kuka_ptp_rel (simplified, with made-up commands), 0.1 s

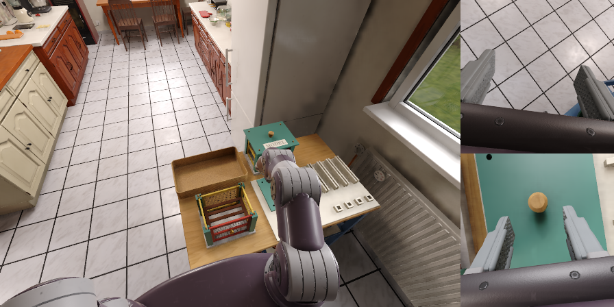R joints 17 71 39 40 118 -36 126, 495 -444 887, 1 -55 -84, -100 -1 0, 59. L joints 103 -8 60 132 126 45 -4, 133 438 1121, 47 49 -73, 72 -69 0, 94. Torso joints 905. Base. Camera 16 -23 1778, 63 -19 -75, -29 -96 0

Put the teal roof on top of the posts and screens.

R: PTP_REL {A1 0.37, A2 2.03, A3 -0.97, A4 -1.20, A5 -0.02, A6 0.10, A7 -0.37}
